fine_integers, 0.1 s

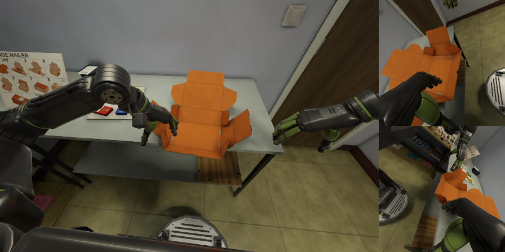R 352 -289 1017, -1 -7 -100, 21 97 -7, 96, tips 15 -10 123, 21 104 125, 4 105 125, -12 105 121, -28 101 104. L 363 134 981, -13 16 -98, -62 76 21, 96, tips 16 10 124, 21 -103 125, 4 -105 126, -13 -105 121, -28 -103 103. Base. Head 6 49. Camera 99 7 1351, 66 7 -75, 10 -99 0
35169,-28873,101690,-3361,-31167,1059,9600,1536,-998,12335,2083,10385,12456,450,10522,12543,-1250,10532,12132,-2780,10143,10387,36281,13402,98106,10291,-28771,-2992,9600,1553,978,12364,2106,-10314,12511,433,-10505,12551,-1254,-10498,12124,-2795,-10329,10280,0,0,0,1007,8487

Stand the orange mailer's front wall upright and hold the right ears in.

36949,-26983,101859,-2716,-31392,519,7092,1530,553,12446,2087,8940,12550,399,9321,12547,-1251,9172,12133,-2786,9059,10855,36231,12781,97411,11529,-28393,-2685,7325,1451,-458,12470,2105,-9090,12574,433,-9319,12556,-1256,-9149,12124,-2802,-9568,10702,-4,-7,2,1011,8488
